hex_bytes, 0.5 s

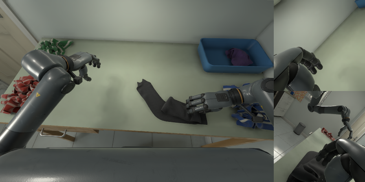R 258 516 195, -38 93 1, -93 -38 -1, 48, tips 17 15 124, 26 79 124, 6 79 124, -15 79 121. L -198 438 351, 6 99 15, -34 16 -93, 54, tips 17 -11 123, 27 -82 125, 6 -82 124, -16 -82 121. Base. Head 0 60. Camera 1370, 0 87 50, 100 0 0

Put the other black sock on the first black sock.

72589260692A7EC8527F58008008008008008008008008008008008008008008008008008006F8800800800800800800800800800800800800800800800800800
